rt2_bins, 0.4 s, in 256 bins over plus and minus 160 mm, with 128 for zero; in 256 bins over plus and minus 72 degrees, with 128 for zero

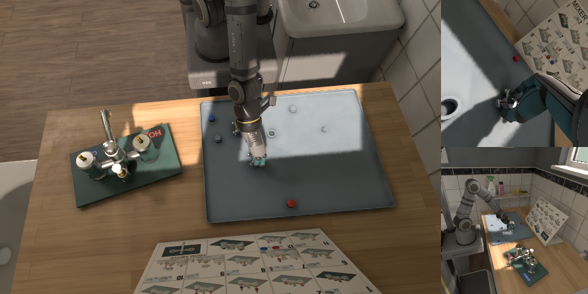R 450 83 860, 0 0 -100, 98 18 0, 20, tips 13 17 104, 13 62 105, 5 36 62. Base. Camera 747 -16 1600, -42 0 -91, 7 100 -3

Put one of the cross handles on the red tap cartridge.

0 128 128 128 128 128 128 222 128 132 128 128 124 128 128 128 128 128 128 128
